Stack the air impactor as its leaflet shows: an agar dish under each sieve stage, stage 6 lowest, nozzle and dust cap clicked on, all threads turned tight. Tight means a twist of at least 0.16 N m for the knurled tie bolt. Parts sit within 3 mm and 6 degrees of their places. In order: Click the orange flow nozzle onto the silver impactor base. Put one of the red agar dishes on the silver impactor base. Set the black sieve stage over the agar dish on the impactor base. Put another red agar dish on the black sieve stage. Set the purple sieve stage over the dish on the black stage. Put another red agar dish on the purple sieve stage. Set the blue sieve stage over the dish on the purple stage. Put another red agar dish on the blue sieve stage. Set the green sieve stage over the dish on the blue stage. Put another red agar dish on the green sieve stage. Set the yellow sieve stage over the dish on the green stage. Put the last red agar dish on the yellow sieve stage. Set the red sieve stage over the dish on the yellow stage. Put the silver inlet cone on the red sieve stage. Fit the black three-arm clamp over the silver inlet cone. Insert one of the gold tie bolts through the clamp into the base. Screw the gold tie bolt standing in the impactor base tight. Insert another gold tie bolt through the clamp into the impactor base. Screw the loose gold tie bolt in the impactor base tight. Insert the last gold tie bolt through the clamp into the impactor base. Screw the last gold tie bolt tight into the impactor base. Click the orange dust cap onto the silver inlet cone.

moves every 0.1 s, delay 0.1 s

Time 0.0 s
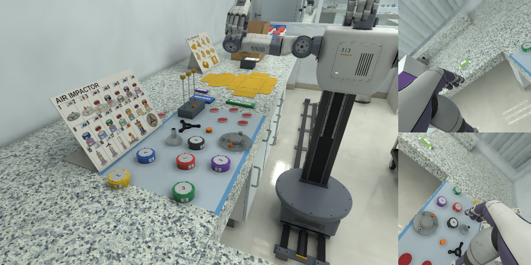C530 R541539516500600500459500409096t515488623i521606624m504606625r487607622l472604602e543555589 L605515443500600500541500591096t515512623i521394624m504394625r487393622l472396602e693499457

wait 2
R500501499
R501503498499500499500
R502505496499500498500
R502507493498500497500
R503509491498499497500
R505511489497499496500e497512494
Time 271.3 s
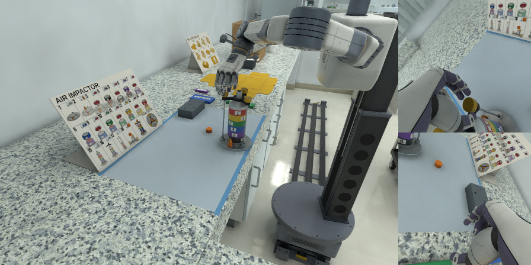C530 R540614573500600500418500443037t515511625i515582625m506544574r490540566l479539560e618557645 L523582477500600501560499580032t515476624i524430625m506430625r490460566l478461559e565521417

L501499500499458499500e489479534
L501499500499479499500
hold
hold
hold
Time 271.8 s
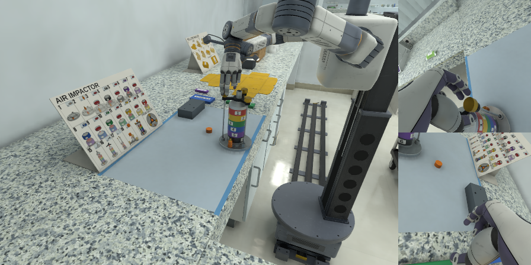C530 R540614573500600500418500443037t515511625i515582625m506544574r490540566l479539560e618557645 L523582477500600500517500599032t515476624i524430625m506430625r490460566l478461559e561513431

L499504500500502500500t500495500i500504500m500504500
L499507501500504500500
L500506500i500504500m500504500
L500503500t500496500i500504500m500505500
L500502500t500501500i500499500
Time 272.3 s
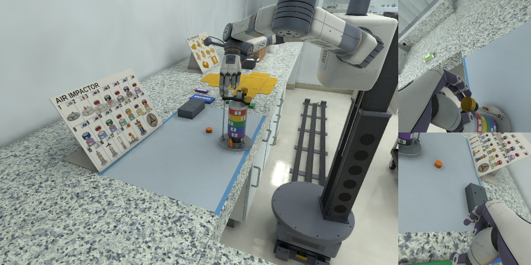C530 R540614573500600500418500443037t515511625i515582625m506544574r490540566l479539560e619557645 L523584477500600500520500598024t515472624i524434625m506434625r490460566l478461559e560514430

L500501500500504500500t500498500i499501500m500501500
L500501500500522500500t500491497i499504499m500503498r500499498l501500499
L500500500500541500500t501486496i499506498m500504497r500500497l501500497e515497475
L501500500500551500500t501488497m500505498r500500497
L501500499500553500500t501487497i499506499m500506498r500500497l501500497
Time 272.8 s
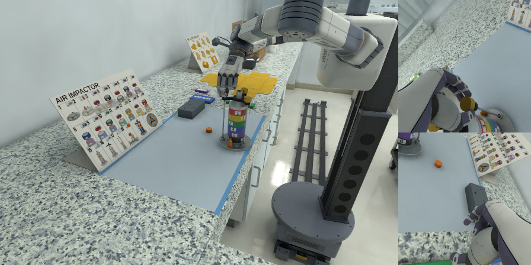C530 R540614574500600499418500443037t515511625i515582625m506544574r490540566l479539560e619557645 L523584477500600500557500582021t516470624i524435625m506435625r490460564l479461557e563514425

L500500499501553500500t500486496i499507498m500507498r500500497e530511456
L500500499501554500500t500485495i499509498m500508497r500500497l500500498
L500500500500554500500t500483495r500500497l500500498
L500500500500553500500l500500498e534522463
L500500500501549500500r500499497l500499498
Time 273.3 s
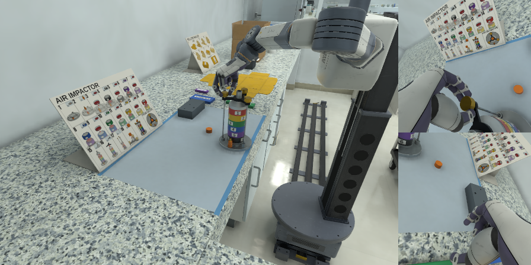C530 R540614573500600500418500443037t515511625i515582625m506544574r490540566l479539560e619557645 L523584477500600499600500500020t515470624i524435625m506435625r490460559l479461554e578521403

L500500500501546500500
L500500500501543500500
L500500500501541500500r499499499l500499499
L500500500500540500500
L500500500500541500500e493514502
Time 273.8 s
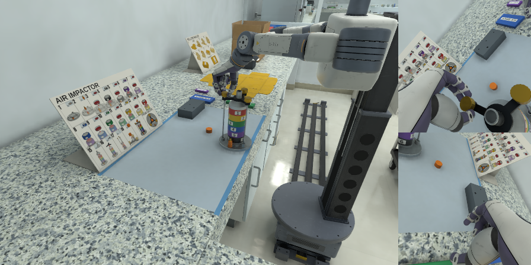C530 R540614573500600500418500443037t515511625i515582625m506544574r490540566l479539560e619557645 L523584477501600500570500428020t515470624i524435625m506435625r490459557l478459552e588529393

L500500500500543500500t502484495r500498499l500499499e488517505
L500500500501545500500e482516510
L500500500500548500500
L500500500500552500500
L500500501500554500500
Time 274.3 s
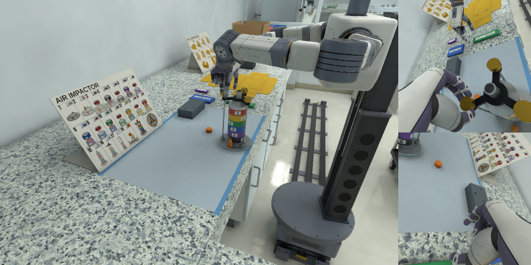C530 R540614573500600500418500443037t515511625i515582625m506544574r490540566l479539560e618557645 L523584477500600500495500400020t515470624i524435625m506435625r490457556l478458551e580535397

L500500501500554500500
L500500500500554500500e466498538
L500500500500554500500e470492539
L501500501499553500500
L501500501499554500500e477495538
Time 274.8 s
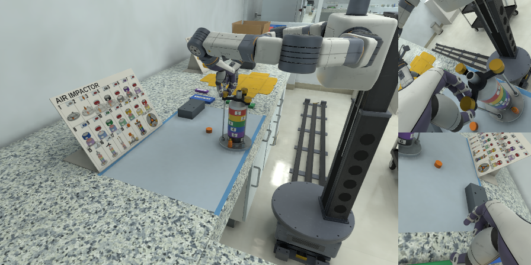C530 R540614573500600500418500443037t515511625i515582625m506544574r490540566l479539560e618557645 L523584477500600501414500448020t516470624i524435625m506436625r490457556l478458551e563535416

L500500501499554500500e482486536
L500500500499545500500e489476529
L501499500499526500500
hold
L500500499
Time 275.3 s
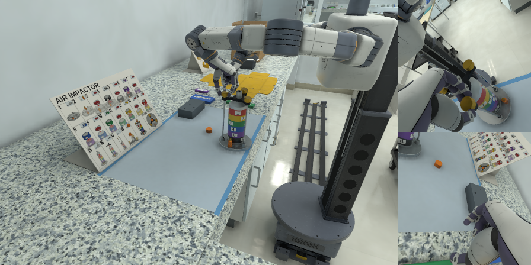C530 R540614574500600500418500443037t515511625i515582625m506544574r490540566l479539560e618557645 L523584477501600500401501517020t517471624i524435625m506436625r490457556l478458551e556528431

hold
Lt500490497i499505499m500504499
L500498499500497501500t500498500i500501500m500501500
L500496499500494501500t500502500i500498500m500498500
L501494499500490500500t501504500i500496500m500497500
